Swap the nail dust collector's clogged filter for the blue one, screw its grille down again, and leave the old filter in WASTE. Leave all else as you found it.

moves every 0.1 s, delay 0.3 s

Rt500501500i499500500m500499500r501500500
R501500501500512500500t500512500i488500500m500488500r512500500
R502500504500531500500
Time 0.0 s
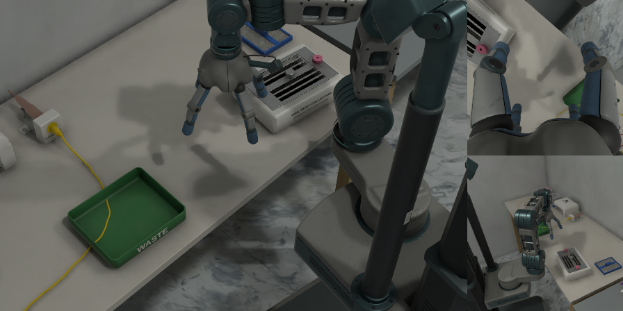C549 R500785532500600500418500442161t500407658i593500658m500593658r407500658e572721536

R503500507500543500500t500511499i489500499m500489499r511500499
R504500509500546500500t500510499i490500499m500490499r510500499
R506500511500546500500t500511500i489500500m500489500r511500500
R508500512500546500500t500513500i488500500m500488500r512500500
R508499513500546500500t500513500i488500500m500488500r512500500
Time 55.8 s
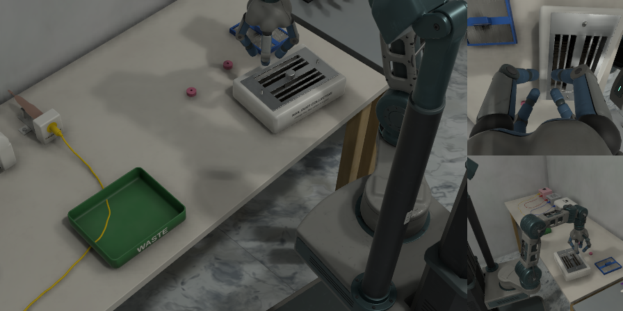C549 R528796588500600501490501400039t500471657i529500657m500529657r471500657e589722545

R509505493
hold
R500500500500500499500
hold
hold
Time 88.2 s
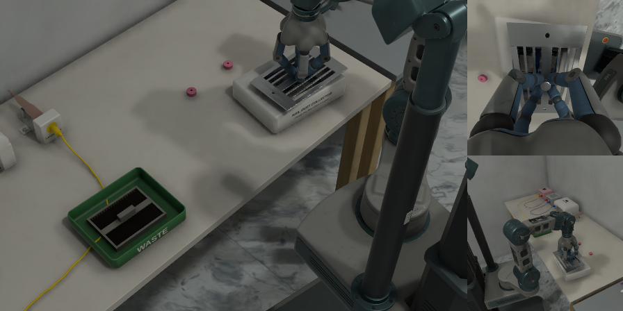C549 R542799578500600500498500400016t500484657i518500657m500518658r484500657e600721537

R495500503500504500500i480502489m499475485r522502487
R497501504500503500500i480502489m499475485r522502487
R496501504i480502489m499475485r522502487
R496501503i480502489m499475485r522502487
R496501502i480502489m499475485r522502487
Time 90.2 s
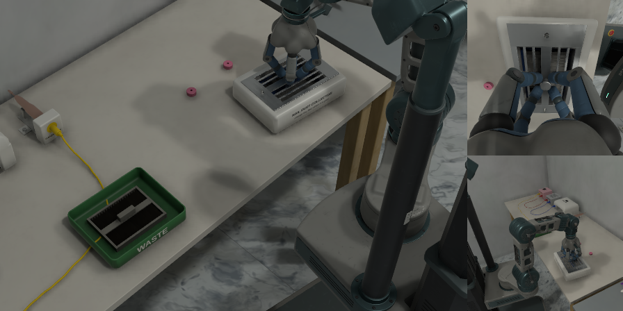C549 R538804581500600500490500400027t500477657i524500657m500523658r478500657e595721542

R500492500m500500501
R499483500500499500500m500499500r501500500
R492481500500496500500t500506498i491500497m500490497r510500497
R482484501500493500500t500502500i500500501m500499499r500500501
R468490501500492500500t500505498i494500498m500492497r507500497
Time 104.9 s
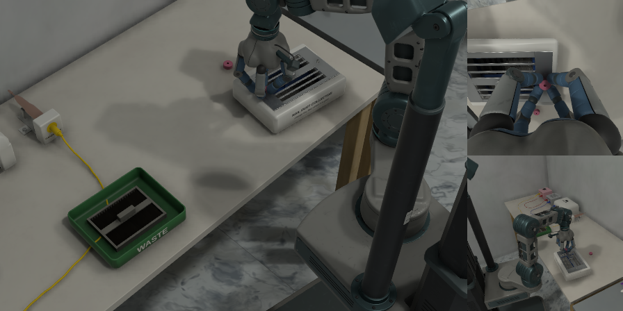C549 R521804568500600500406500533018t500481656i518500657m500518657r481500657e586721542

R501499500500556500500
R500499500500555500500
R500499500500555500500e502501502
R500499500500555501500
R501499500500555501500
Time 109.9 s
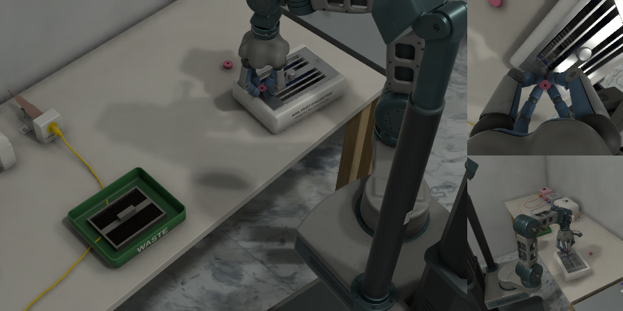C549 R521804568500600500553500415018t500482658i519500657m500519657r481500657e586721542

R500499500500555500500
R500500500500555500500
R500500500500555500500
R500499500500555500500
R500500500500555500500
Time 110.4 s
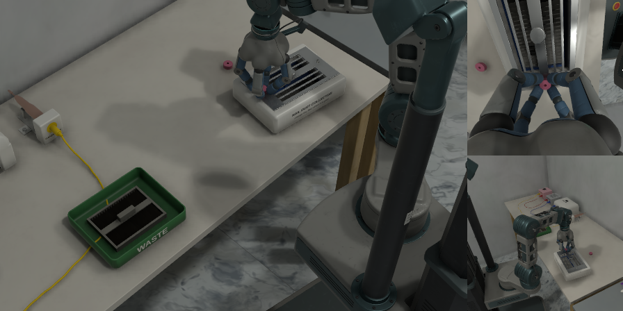C549 R521804568500600500456500410018t500482658i519500657m500519657r482500657e586722542

R500500500500555500500
R500499500500556500500
R500499500500556500500
R500500500500555501500
R500500500500555501500
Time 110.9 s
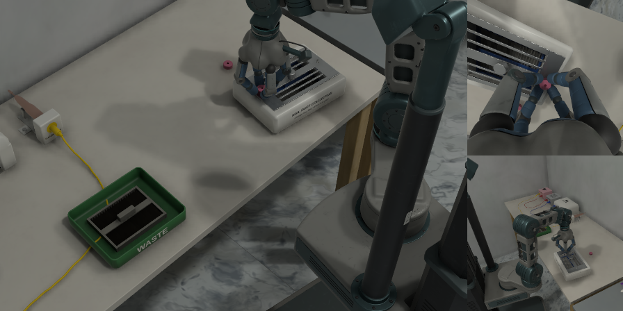C549 R521804568500600500400500493018t500482658i519500657m500519657r481500657e586721542

R500499500499555500500
R500499500499555500500e500500502
R500499500500555500500
R500499500500555500500
R500500500500555500500
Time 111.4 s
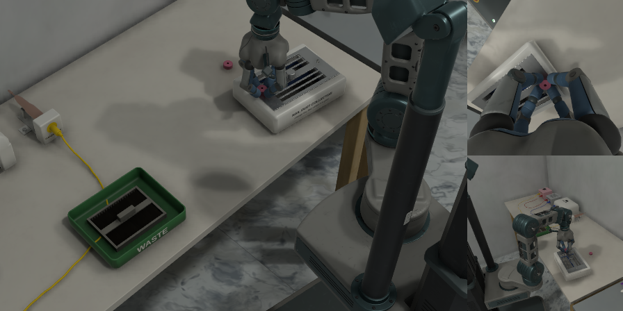C549 R521804568500600500443500582018t500482658i519500657m500519657r481500657e586721542

R500499500500555500500
R500499500500556500500
R500499500500556500500
R500499500501555500500
R501499500500555500500e502500501
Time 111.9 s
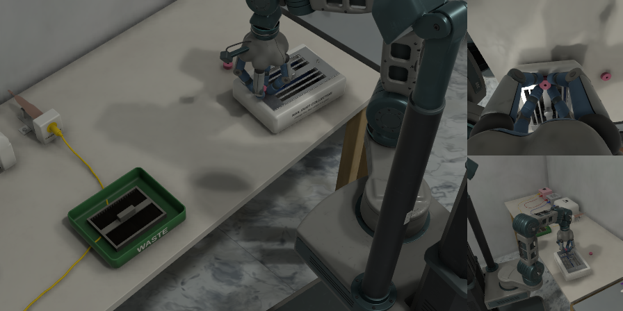C549 R521804568500600500542500591018t500482658i519500657m500519657r481500657e585721541

R501499500500555500500
R501499500500551500500t500508496i490500495m500488494r511500494
R500499500500533500500t500503498i496500498m500496498r504500498
R501499500500513500500t500499500i501500500m500501500r499500500
R500499500500502500500t500497500i503500500m500503500r497500500
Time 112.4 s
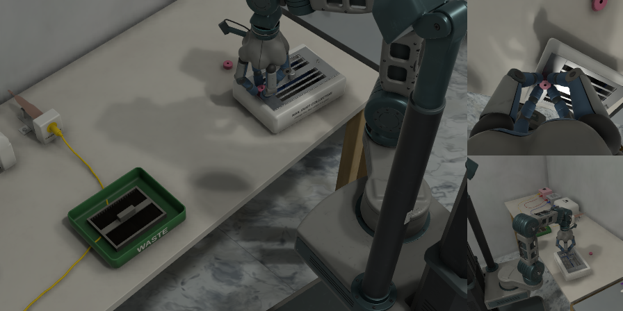C549 R521804568500600500599500513018t500482658i519500657m500519657r481500657e585721541

R500500500500495500500t500496500i505500500m500505500r495500500
R500500500500476500500t500493500i508500500m500508500r493500500
R500500500500456500500i505500500m500505500r495500500
R500500500500446500500t500497500
R500500500500445500500
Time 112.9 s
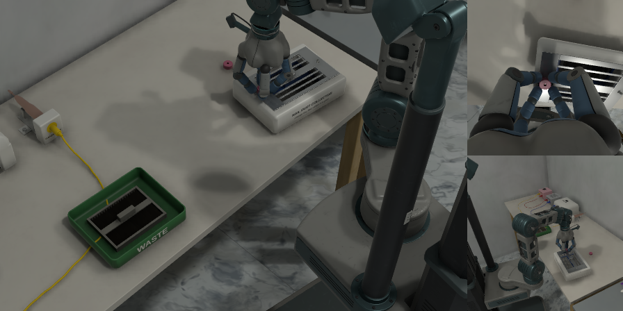C549 R521804568500600500599500516029t500477658i524500657m500524658r476500658e585721541

R500500500500445500500
R500500500500445500500
R500500500500445500500
R500500500500445500500
R500500500500445500500
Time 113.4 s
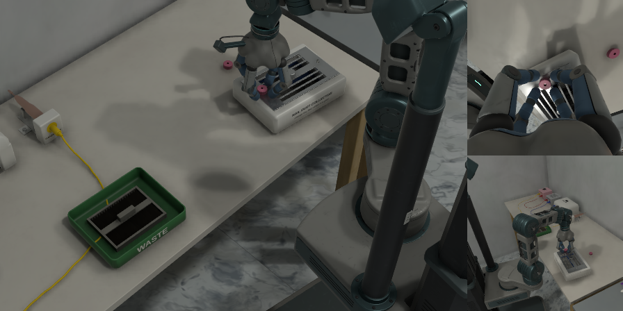C549 R521804568500600500538500593034t500473658i527500657m500527658r473500658e585721541

R500500500500445500500
R500500500500445500500
R500500500500445500500
R500500500500445500500
R500500500500445500500
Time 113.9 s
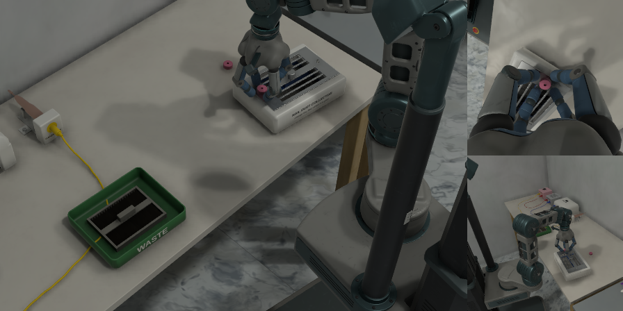C549 R521804568500600500439500580034t500473658i527500657m500527658r473500658e585721542

R500500500500445500500
R500500500500445500500
R500500500500445500500
R500500500500445500500
R500500500500444500500
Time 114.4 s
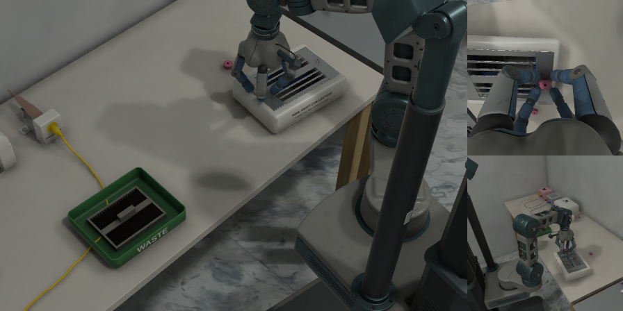C549 R521804568500600500401500488034t500473658i527500657m500527658r473500658e586721542

R500500500501444500500
R500499500501445500500
R500499500500446500500
R500500500500445500500
R500500500500445500500t500506500i496500501m500495500r505500500
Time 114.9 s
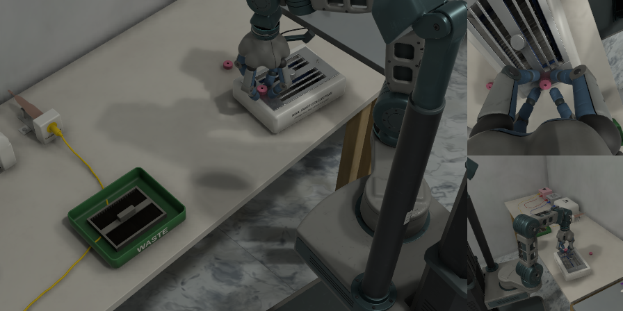C549 R521804568500600500460500408034t500473658i527500657m500527658r473500658e586721542

R500500500500445500500
R500500500500449500500t500506500i496500501m500495500r505500500
R500500500500468500500t500506500i494500500m500495500r505500500
R500500500501488500500t500506500i494500500m500495500r505500500
Rt500501499i494500499m500495500r505500500
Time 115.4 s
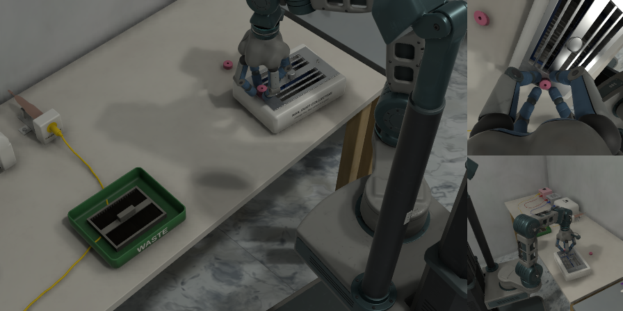C549 R521804568500600500557500418025t500479658i523500658m500522658r478500658e586721542

Rt500503499i497500499m500497499r502500499
R501501499499504500500t500508496i491500495m500491495r509500495
R500501500500523500500t500514494i483500491m500483491r517500491
R500500500500544500500t500519489i475500485m500475485r525500485
R500500499500554500500t500519490i475500485m500474485r525500485e502502502
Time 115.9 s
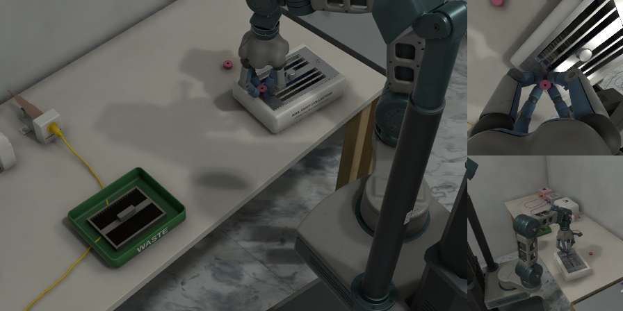C549 R521804568500600500563500423020t500481658i520500658m500520658r480500658e586721542

R500500499500555500500t500518490
R500499499500555500500r524500486
R500499500500555500500i476500486
R500499500500555500500
R500499500500556500500
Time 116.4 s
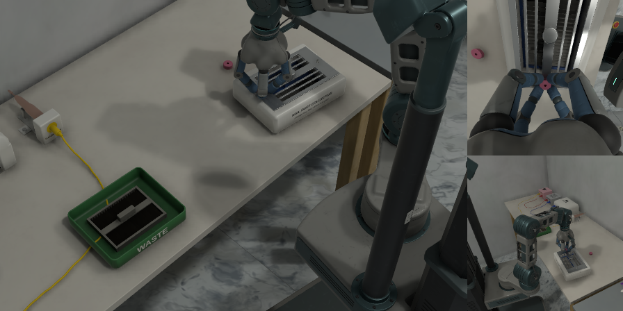C549 R521804568500600500475500403017t500483657i518500657m500519657r482500657e586722543

R500499500500556500500
R500499500500555501500
R500499500500555500500
R499499500500555500500
R499499500500555500500
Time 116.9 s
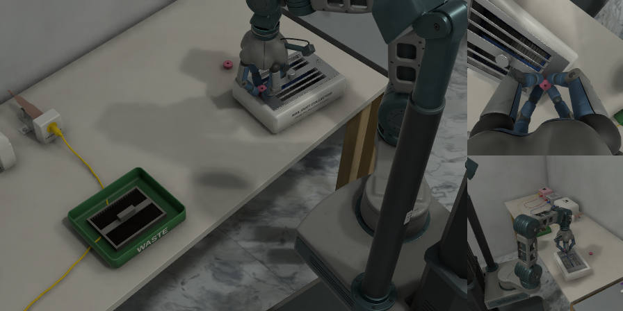C549 R521804568500600500404500472017t500483657i518500657m500519657r482500657e586721542

R500499500500555500500
R500499500500555500500
R500499501500556500500
R500499501500556500500
R500499501500555500500
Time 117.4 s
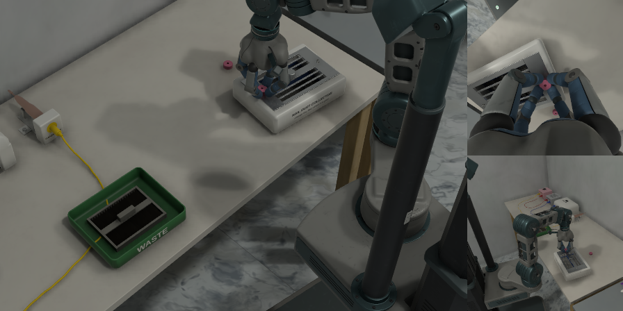C549 R521804568500600500427500568017t500483657i518500657m500519657r482500657e586721542

R500499501500555500500
R500499501500555500500
R500499501501555500500e502501501
R501499500501556500500
R501499501500556501500
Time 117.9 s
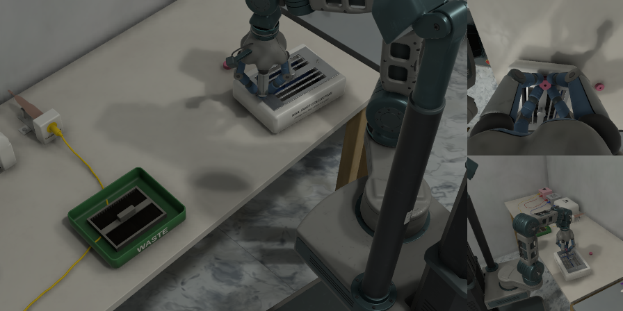C549 R521804568500600499522500598017t500483657i518500657m500519657r482500657e585721541

R501499501500556500500
R501499500500556500500
R501499500500552500500
R500500500500479500500
hold
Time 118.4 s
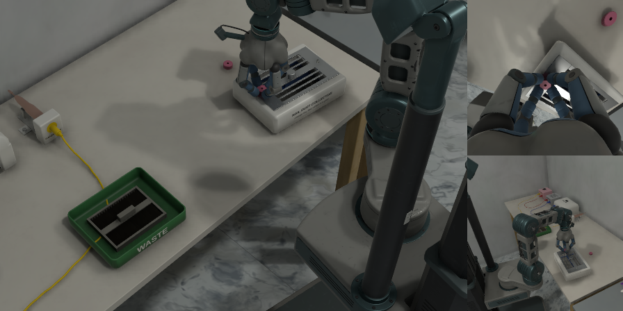C549 R521804568500600500595500531017t500483657i518500657m500519657r482500657e585721541

hold
hold
hold
R500500500500499500500t500509496i487500494m500487494r512500494
R500500500500498500500t500501500i501500500m500501500r499500500
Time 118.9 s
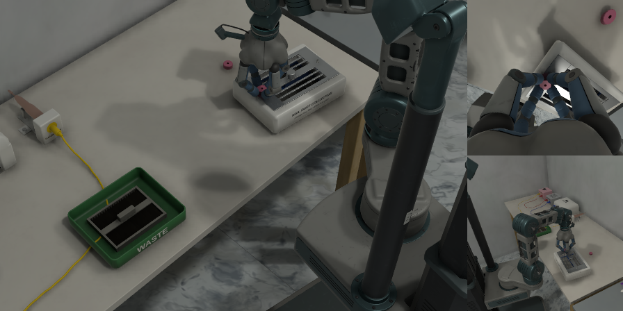C549 R521804568500600500588500548017t500483657i518500657m500519657r482500657e585721541

Rt500498500i502500500m500502500r498500500
Rt500496500i504500500m500504500r496500500
Rt500489499i510500499m500509499r490500499
Rt500488500i511500500m500510500r489500500
Rt500492500i507500500m500506500r493500500
Rt500498500
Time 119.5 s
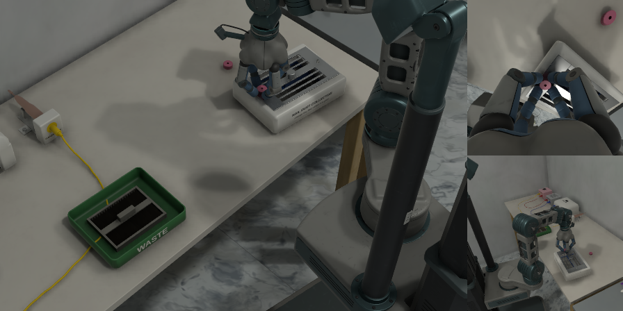C549 R521804568500600500587500549024t500479658i521500657m500522658r478500657e585721541

R500495500500499500500
R500487500500497500500r501500500
R498483504500485500500
R495485511500467500500
R489490522500456500500
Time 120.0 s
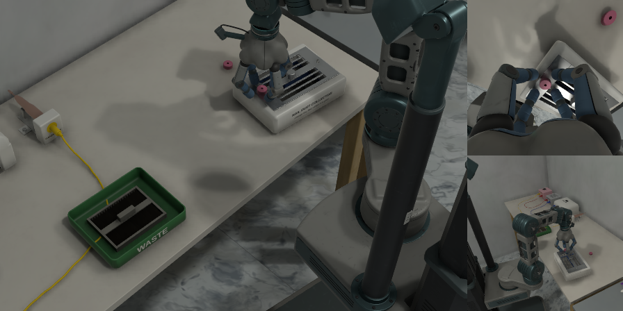C549 R521802568500600500587500550041t500470657i530500657m500530658r470500657e586721541

R483496534500452500500
R479503542500451500500
R478508545500451500500
R478512544501451500500
R478516543501451501500
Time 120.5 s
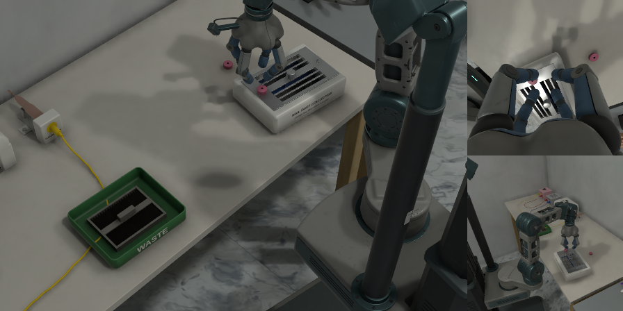C549 R515797580500600499535501594041t500470657i530500657m500530658r471500657e576722547

R481519538501451501500
R485521531501451500500e480520522
R489519521501451500500
R494517512501451501500
R497511505501462501500
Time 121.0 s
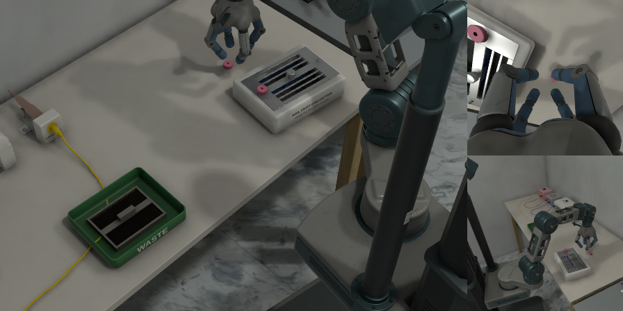C549 R504805602500600499446501584041t500470657i530500657m500530658r471500657e560731561

R500505501500482500500
R500501500
hold
hold
R500510500t500505500i495500500m500495500r504500500
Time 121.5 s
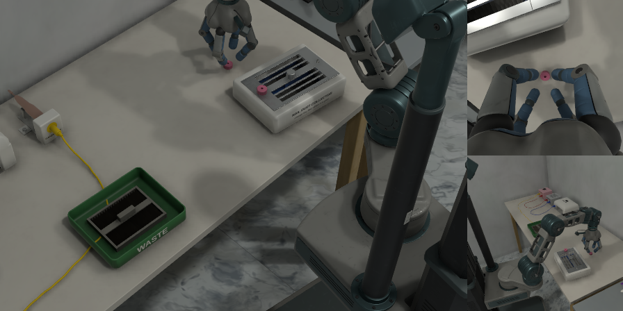C549 R502811607500600499407501537041t500470657i530500657m500530658r471500657e558735564

R500520500
R500521500t500505500i495500500m500495500
R500515499t500505500i495500500m500495500r504500500
R500508499t500505500i495500500m500495500r504500500
Rt500505500i495500500m500495500r504500500
